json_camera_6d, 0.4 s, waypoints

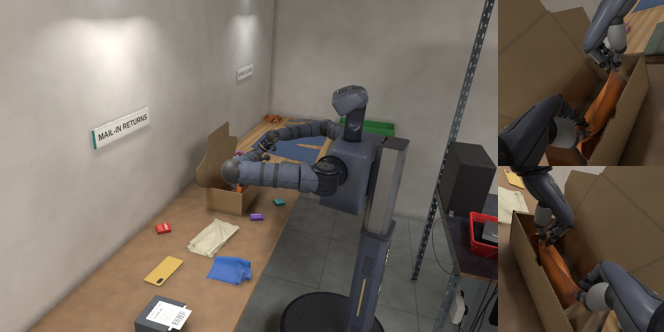R 8 30 1916, -9 91 40, -98 -1 -20, 0, tips 15 47 123, 22 53 127, 2 47 126, -12 47 122, -28 49 109. L -46 98 1793, -7 89 45, 65 38 -65, 0, tips 13 -38 125, 21 -50 126, 4 -49 126, -13 -47 122, -28 -49 109. Base. Camera 1742, 3 -91 -41
{"right": {"position": [0.008, 0.030, 1.916], "rotation": [0.178, 0.409, -0.895, -0.980, -0.005, -0.197], "gripper": 0.000, "thumb": [0.015, 0.047, 0.123], "index": [0.022, 0.053, 0.127], "middle": [0.002, 0.047, 0.126], "ring": [-0.012, 0.047, 0.122], "little": [-0.028, 0.049, 0.109]}, "left": {"position": [-0.046, 0.098, 1.793], "rotation": [0.755, -0.245, 0.608, 0.651, 0.384, -0.655], "gripper": 0.000, "thumb": [0.013, -0.038, 0.125], "index": [0.021, -0.050, 0.126], "middle": [0.004, -0.049, 0.126], "ring": [-0.013, -0.047, 0.122], "little": [-0.028, -0.049, 0.109]}, "base": [0.000, 0.000, 0.000]}

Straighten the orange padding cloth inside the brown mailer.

{"right": {"position": [-0.005, 0.036, 1.922], "rotation": [0.179, 0.410, -0.894, -0.975, -0.049, -0.217], "gripper": 0.000, "thumb": [0.019, 0.074, 0.108], "index": [0.019, 0.032, 0.117], "middle": [0.005, 0.038, 0.121], "ring": [-0.012, 0.047, 0.122], "little": [-0.027, 0.050, 0.109]}, "left": {"position": [-0.058, 0.104, 1.797], "rotation": [0.756, -0.244, 0.607, 0.646, 0.425, -0.634], "gripper": 0.000, "thumb": [0.019, -0.071, 0.109], "index": [0.019, -0.031, 0.117], "middle": [0.005, -0.040, 0.121], "ring": [-0.012, -0.047, 0.121], "little": [-0.028, -0.049, 0.109]}, "base": [0.000, 0.000, 0.000]}
